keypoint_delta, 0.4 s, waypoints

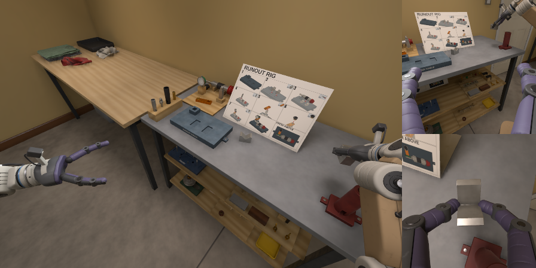R 486 440 358, 25 74 62, 93 0 -37, 23, tips 0 -20 145, 0 20 146. L -284 392 300, 94 7 34, 35 -5 -94, 126, tips 0 75 146, 0 -74 147. Base. Head 1 44. Camera 1430, 0 69 72, 100 0 0

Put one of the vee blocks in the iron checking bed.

R500499501514501493486501504t500527487i500461478 L500500501500500499499501499 B586592416
